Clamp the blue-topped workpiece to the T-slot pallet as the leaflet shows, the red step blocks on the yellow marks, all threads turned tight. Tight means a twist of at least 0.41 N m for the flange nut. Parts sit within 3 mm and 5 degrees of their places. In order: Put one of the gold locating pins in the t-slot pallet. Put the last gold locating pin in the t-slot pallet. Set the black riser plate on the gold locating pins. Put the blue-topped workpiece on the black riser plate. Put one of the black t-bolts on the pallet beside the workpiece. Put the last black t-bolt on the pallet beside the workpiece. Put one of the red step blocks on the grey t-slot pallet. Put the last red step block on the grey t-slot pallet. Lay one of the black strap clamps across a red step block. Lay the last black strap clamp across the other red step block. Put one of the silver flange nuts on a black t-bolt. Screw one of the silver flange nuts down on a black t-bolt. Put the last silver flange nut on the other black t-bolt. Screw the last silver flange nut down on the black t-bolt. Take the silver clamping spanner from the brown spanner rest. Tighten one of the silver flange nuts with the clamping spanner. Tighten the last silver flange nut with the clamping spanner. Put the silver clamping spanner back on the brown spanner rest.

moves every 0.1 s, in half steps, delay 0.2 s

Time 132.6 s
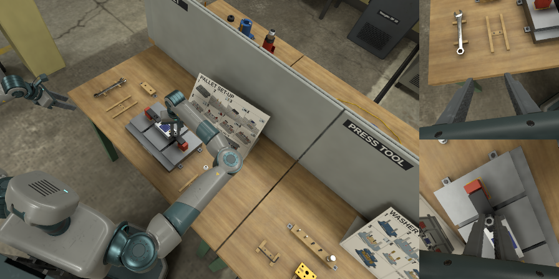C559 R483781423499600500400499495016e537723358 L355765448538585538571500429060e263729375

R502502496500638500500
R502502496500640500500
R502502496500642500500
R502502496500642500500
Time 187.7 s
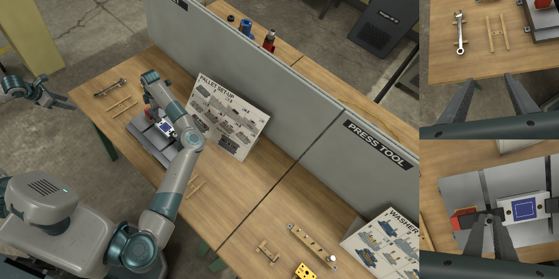C559 R455781449500600500515500401016e502726378 L355765448538585538571500429060e263729375

R500500498500604500500
R500500498500560500500
hold
hold
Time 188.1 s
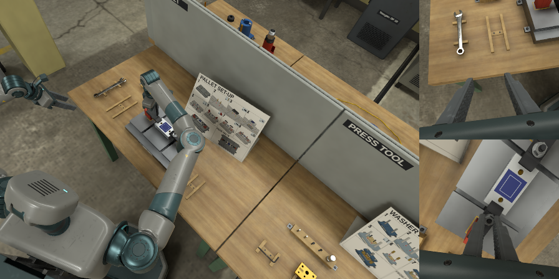C559 R455781449501600500460500408016e501727379 L355765448538585538571500429060e263729375

hold
hold
R502500498502498502512
hold
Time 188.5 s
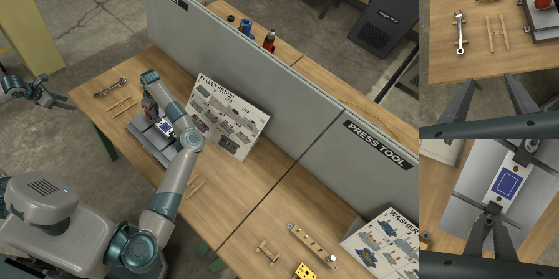C559 R455781449501600500458500409016e501727379 L355765448538585538571500429060e263729375

hold
R500496496
R500496496500482500500e496488501
R501494494500440500500
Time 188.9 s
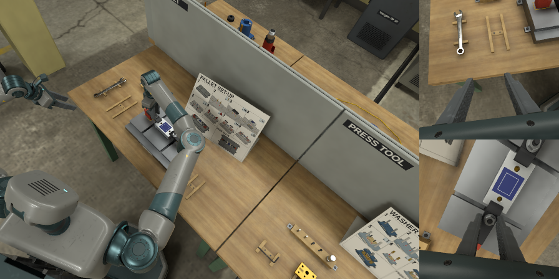C559 R455781449500600500459500409028e502727378 L355765448538585538571500429060e263729375

R502494496500398500500e498476502
R502496496500372500500
R502496496500362500500
R502498496500360500500
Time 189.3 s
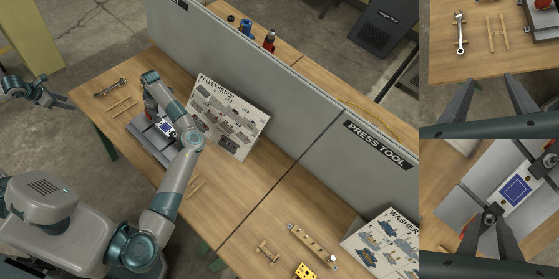C559 R455781449500600500505500400028e502724378 L355765448538585538571500429060e263729375

R502496496500358500500
R502498496500358500500
R500498496500358500500
R500498498502358500500
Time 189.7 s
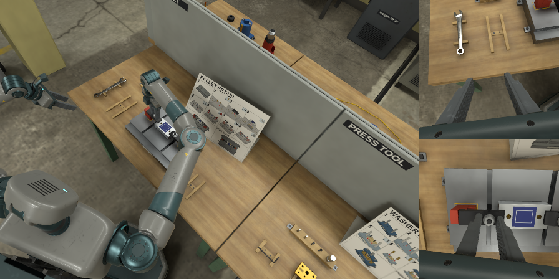C559 R456781449500600500577499436028e502722378 L355765448538585538571500429060e263729375

R500498498500358502500
R502498496500358502500
R502498496500360500500
R500498496502360500500
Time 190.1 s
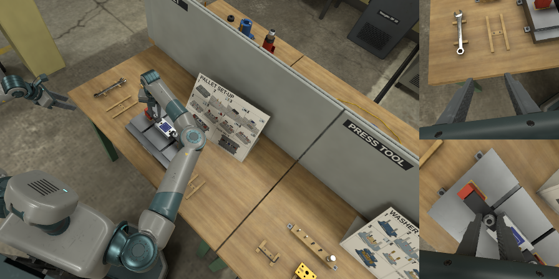C559 R456781449500600500599500514028e502721378 L355765448538585538571500429060e263729375

R500498498500360500500
R500498498500358500500
R502498498500358500500
R500498496500358500500
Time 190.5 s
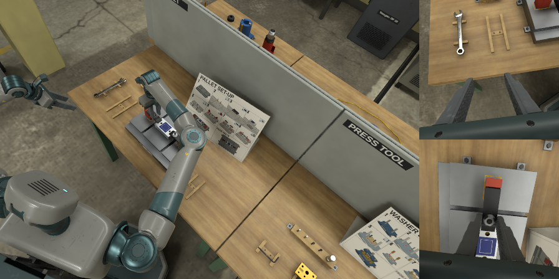C559 R455781449500600500548500588028e503721378 L355765448538585538571500429060e263729375

R502498496500358500500
R500498496500358500500
R502498498500358500500
R500496498500360500500
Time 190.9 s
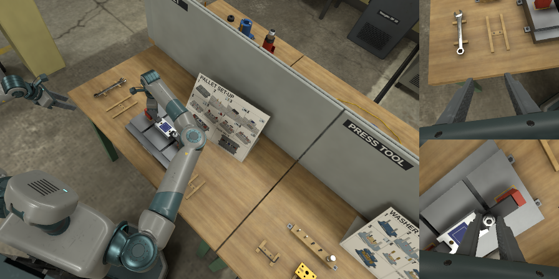C559 R456781449500600500477500597028e503720378 L355765448538585538571500429060e263729375

R502496496500360500500
R500498496500360500500
R502498496500358500500
R502498496500368500472
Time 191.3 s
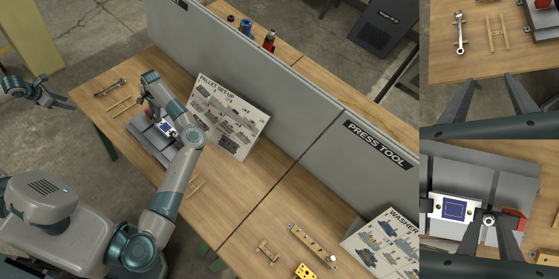C559 R455781449500600500408500540028e503720378 L355765448538585538571500429060e263729375

R502498498500408500500
hold
R500498498
R500498498500508500500
